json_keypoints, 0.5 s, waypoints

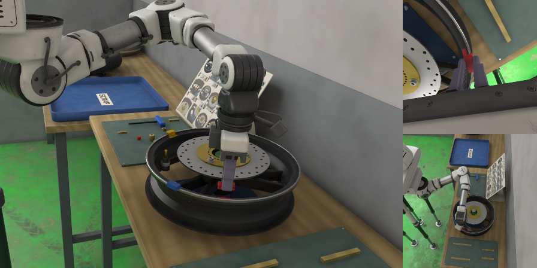R 582 -219 152, 0 1 -100, -41 -91 -1, 13. Base. Camera 249 -801 541, 38 83 -40, 92 -38 8
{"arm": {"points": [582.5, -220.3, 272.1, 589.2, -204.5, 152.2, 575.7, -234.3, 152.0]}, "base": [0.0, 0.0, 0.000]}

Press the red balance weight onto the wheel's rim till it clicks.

{"arm": {"points": [582.6, -219.8, 262.8, 586.6, -210.8, 142.8, 578.4, -229.0, 142.8]}}
